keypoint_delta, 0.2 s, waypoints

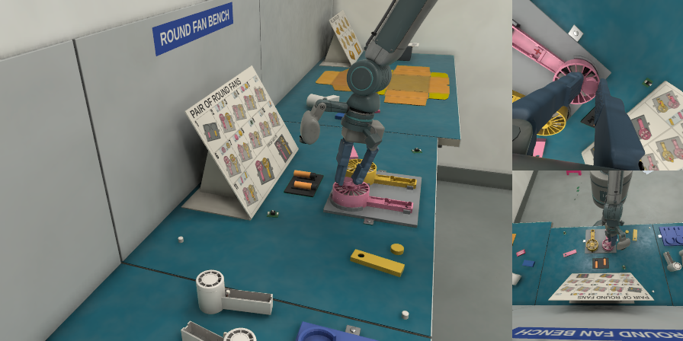R 189 510 926, -18 98 -2, -98 -18 -7, 25. Base. Camera 594, -1 46 89, 100 3 0

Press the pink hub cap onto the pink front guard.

R514503520490499499509502500 B500500500
